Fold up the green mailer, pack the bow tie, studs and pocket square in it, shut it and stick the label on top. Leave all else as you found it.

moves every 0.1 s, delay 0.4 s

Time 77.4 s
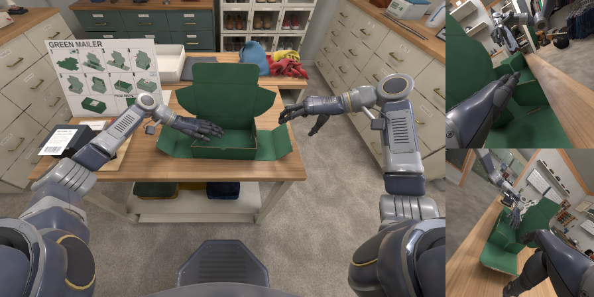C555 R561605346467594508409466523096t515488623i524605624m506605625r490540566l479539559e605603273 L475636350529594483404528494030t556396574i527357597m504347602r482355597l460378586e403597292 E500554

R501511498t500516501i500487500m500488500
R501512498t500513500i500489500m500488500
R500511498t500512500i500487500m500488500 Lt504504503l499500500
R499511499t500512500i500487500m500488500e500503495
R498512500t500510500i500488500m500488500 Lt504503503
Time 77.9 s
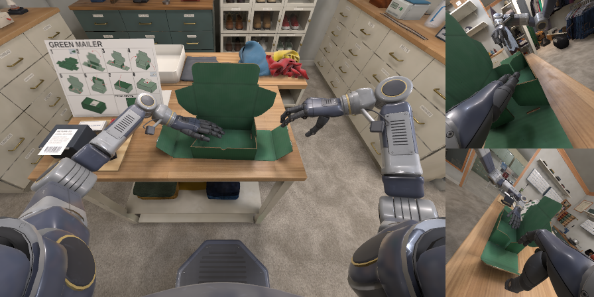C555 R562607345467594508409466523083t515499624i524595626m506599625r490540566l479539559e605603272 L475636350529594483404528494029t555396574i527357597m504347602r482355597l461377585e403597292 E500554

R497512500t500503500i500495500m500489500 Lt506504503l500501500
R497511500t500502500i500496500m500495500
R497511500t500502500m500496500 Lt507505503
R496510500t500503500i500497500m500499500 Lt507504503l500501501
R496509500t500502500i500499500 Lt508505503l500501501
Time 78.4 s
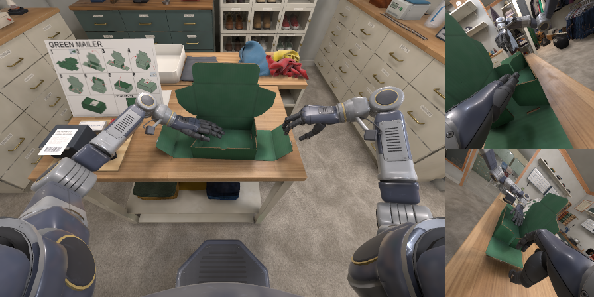C555 R562614344467594508409466523045t515518624i524575625m506579625r490540566l479539559e604606269 L475636350529594483404528494029t554396574i527357597m504347602r482355597l460376585e403597292 E500554

R496508501t500505499i500497499m500497499 Lt506504503
R496507501t500501500i500501500m500499500
R496506500 Lt506504502
R497506500 Lt506505503l501500500
R497505500t500499500
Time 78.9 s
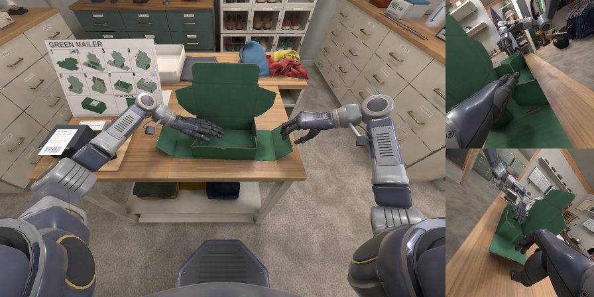C555 R561620344467594508409466523038t515520624i524572625m506574625r490540566l479539559e602609268 L475636350529594483404528494030t556396575i527357597m504347602r482355597l460378586e403597292 E500554

Lt507505502
Lt506504502l500499500
Rt500504500i500496500m500496500
Ri500495500 Lt507504502l500500501
Rt500504500i500495500m500495500 Ll499499499
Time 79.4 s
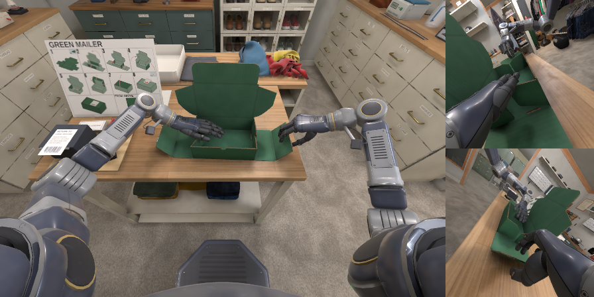C555 R560623344467594508409466523037t515521624i524573625m506573625r490540566l479539559e600611267 L475636350529594483404528494029t554396575i527357597m504347602r482355597l461379586e403597292 E500554

Rt500504500i500495500m500495500 Lt506504503
Rt500504500i500495500m500495500
Ri500495500m500495500 Lt504503503l500499499
Rt500504500i500495500m500495500 Lt503503503l500499499
Rt500504500i500495500m500495500 Lt502502503
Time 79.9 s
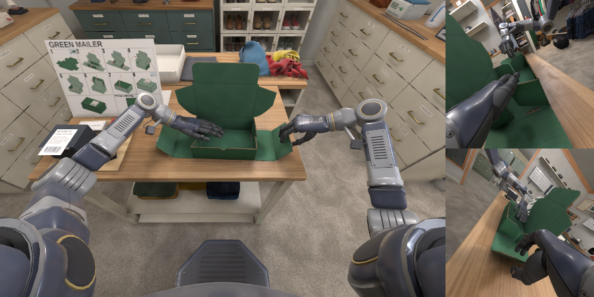C555 R560623344467594508409466523029t515525624i524568625m506568625r490540566l479539559e600611267 L475636350529594483404528494030t555396574i527357597m504347602r482355597l460377585e403597292 E500554

Rt500504500i500495500m500495500 Ll500501501
Rt500504500i500495500m500495500 Ll500502502
Rt499504500i500495500m500495500 Lt504504503
Rt499504500i500495500m500495500 Ll500500499
Rt500504500i500494500m500495500 Lt506504502l500499499
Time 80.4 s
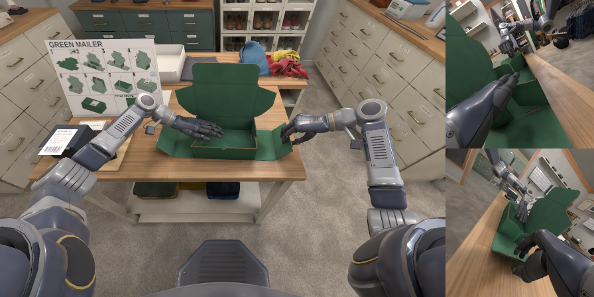C555 R560623344467594508409466523015t515530624i524561625m506561625r490540566l479539559e600611267 L475636350529594483404528494029t553395574i527357597m504347602r482355597l460376584e403597292 E500554

Rt500504500i500495500m500495500 Lt507504502
Rt500501500i500498500m500499500 Lt506503502
Rt501508497i499497498m500497497
Rt502516494i498494496m500494495r500500497l500500497
Rt502520492i498492496m500491495 Lt506504502l500500499
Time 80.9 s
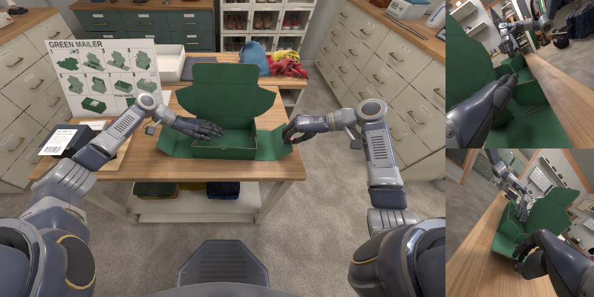C555 R560623344467594508409466523004t515535624i524553626m506554626r490540566l479539559e600611267 L475636350529594484404528494029t551395575i527357597m504347602r482355597l460377584e403597292 E500554

R498498500t502517493l501500497 Lt507504502
R494489500499500497500m499490496r500500497l501501498 Ll501500500
R489480501499500494500l501501498 Ll501501501
R486478501499501493500t502516494m498490495r500500497l500500498 Lt505503502l501500500
R484478501498501493500r500501497l500500498e508483513 Lt505504502l500501501
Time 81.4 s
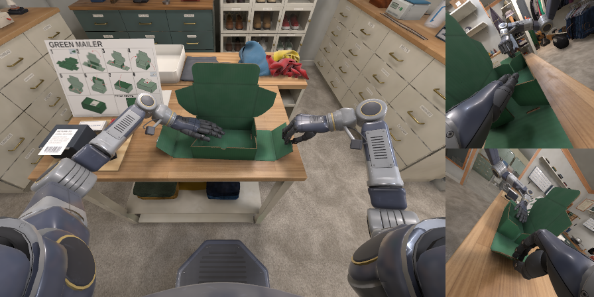C555 R560623344467594508409466523000t515538623i524551624m507554625r490540563l478540557e600611267 L475636350529594484404528494029t552395575i527357597m504347602r482355597l460377584e403597292 E500554

R482479501498500493500 Ll500501501
R480480501498500493500r500501497l500501498
R479482501498500494500 Ll500501502
R477484502499500494500 Lt506504502l500501502
R475486502499500494500t503516494r500501499l500501499 Ll499500501
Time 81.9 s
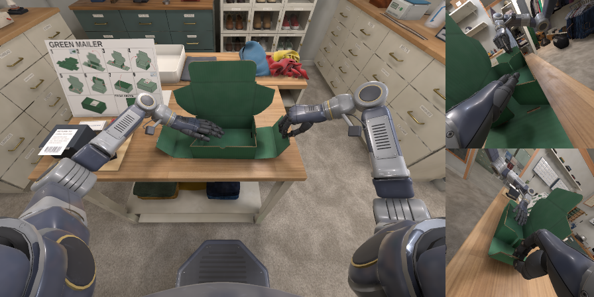C555 R555614344476597506406475524000t515538623i524550624m506553625r490540560l479540554e603605272 L475636350529594484404528494029t554396574i527357597m504347602r482355597l461377584e403597292 E500554

R474488501498500494500 Lt505503502l499499499
R474491502498500493500 Lt499500503l499499499
R474493502499500493500r500501499 Lt504503503l501502502
R473494501499501494500e492484519 Lt499501503l500499498
R472496501499501494500e490485519 Lt499502502
